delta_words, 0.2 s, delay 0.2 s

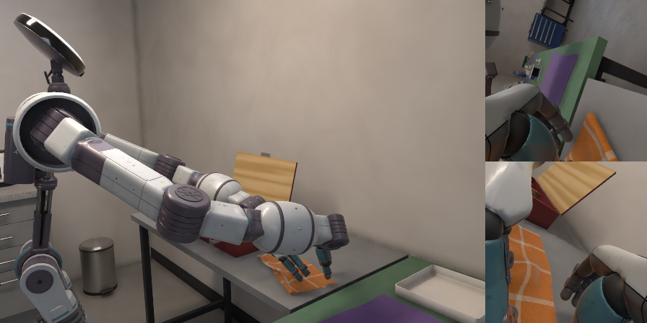R 263 603 1287, 15 96 24, 3 -25 97, 44, tips 22 24 154, 30 89 155, 6 89 154. L 163 603 1251, 55 83 12, -30 6 95, 28, tips 21 -34 153, 30 -82 154, 6 -82 154. Base. Camera 1493, 0 18 98, 100 3 0

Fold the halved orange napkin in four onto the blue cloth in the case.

R left 26 up 14 away 37 tipnear 5 ccw 9 tipleft 2 open 6t500497500i500505500m500505500 L left 18 up 15 away 38 tipnear 3 ccw 1 tipleft 12 open 10t500507500i500494501m500494500 B500500500
